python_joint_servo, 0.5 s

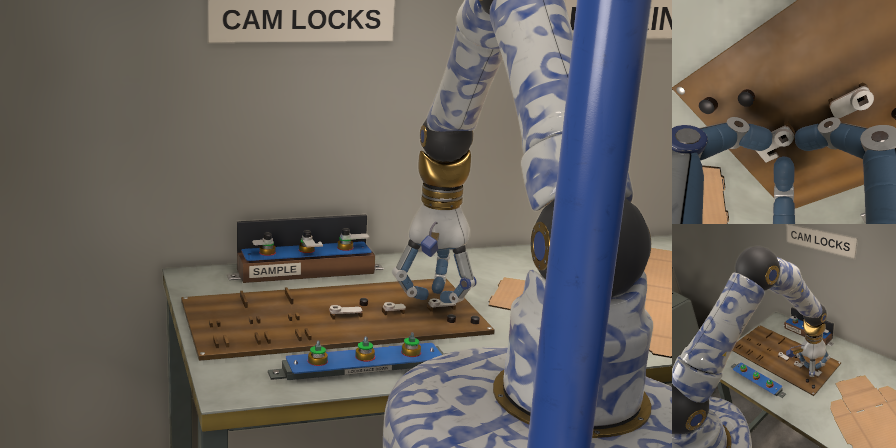R joints 23 43 0 100 0 37 -34, 500 -191 19, 0 0 -100, 98 18 0, 23, tips 0 -20 132, 17 9 132, -17 10 132. Torso joints 533. Base. Camera -553 733 621, 77 -54 -33, -56 -83 3
arm.servo_j([0.408, 0.747, 0.001, 1.752, -0.007, 0.641, -0.586])
arm.gripper.move(0.023)
arm.move_thumb(0.000, -0.020, 0.132)
arm.move_index(0.017, 0.009, 0.132)
arm.move_middle(-0.017, 0.010, 0.132)
torso.move(0.533)
base.move(0.000, 0.000, 0.000)

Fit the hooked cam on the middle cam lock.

arm.servo_j([0.408, 0.763, 0.001, 1.753, -0.008, 0.622, -0.586])
arm.gripper.move(0.016)
arm.move_thumb(0.000, -0.015, 0.132)
arm.move_index(0.013, 0.007, 0.132)
arm.move_middle(-0.013, 0.008, 0.132)
